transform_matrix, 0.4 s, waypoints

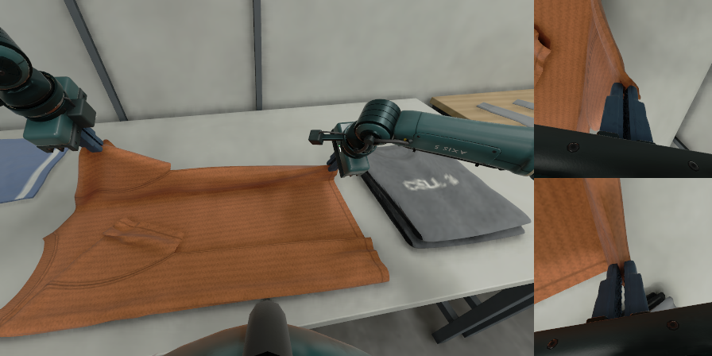R 579 -167 891, 51 10 -86, 84 14 52, 5. L 498 341 1008, 45 10 -89, 88 14 46, 3. Base. Head 0 42. Camera 113 1 1266, 74 0 -67, 0 -100 0
right matrix: -0.173 0.844 0.507 0.579 0.985 0.142 0.099 -0.167 0.012 0.517 -0.856 0.891; gripper: 0.005
left matrix: -0.167 0.878 0.449 0.498 0.986 0.138 0.097 0.341 0.023 0.459 -0.888 1.008; gripper: 0.003
base: 0.000 0.000 0.000
head: 0.001 0.734

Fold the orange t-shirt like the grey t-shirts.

right matrix: -0.109 0.853 0.511 0.596 0.994 0.087 0.067 -0.201 0.013 0.515 -0.857 0.891; gripper: 0.007
left matrix: -0.103 0.882 0.459 0.548 0.994 0.081 0.067 0.310 0.022 0.463 -0.886 1.009; gripper: 0.001
base: -0.027 -0.007 0.064
head: 0.001 0.735
